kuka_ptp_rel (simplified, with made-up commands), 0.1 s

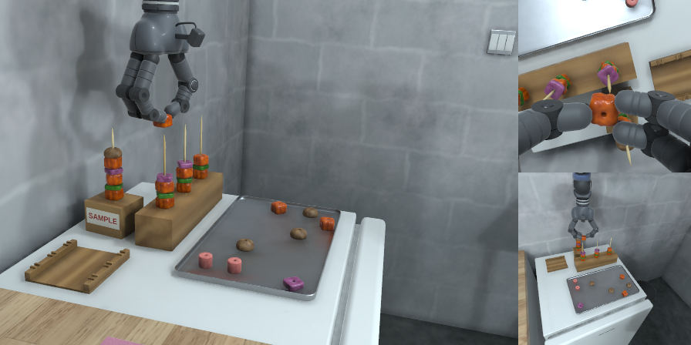R joints 115 24 -120 85 -73 25 87, 876 -151 223, -1 0 -100, 48 88 -1, 18, tips 0 -22 159, 15 18 160, -15 18 160. Torso joints 712. Base. Camera 625 708 419, 8 -95 -31, -99 -11 6

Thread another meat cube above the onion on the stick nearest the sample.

PTP_REL {A1 -0.13, A2 -0.14, A3 -0.01, A4 -0.33, A5 0.00, A6 0.01, A7 -0.17}
GRIP(3.1)
